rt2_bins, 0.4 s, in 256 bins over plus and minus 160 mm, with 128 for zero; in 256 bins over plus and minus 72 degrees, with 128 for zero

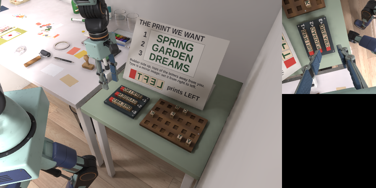R 315 247 148, 6 -9 -99, -72 -70 2, 48. Base. Camera 316 -364 673, 14 69 -71, 98 -21 -1

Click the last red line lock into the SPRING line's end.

0 107 90 155 137 133 128 166 128 128 128
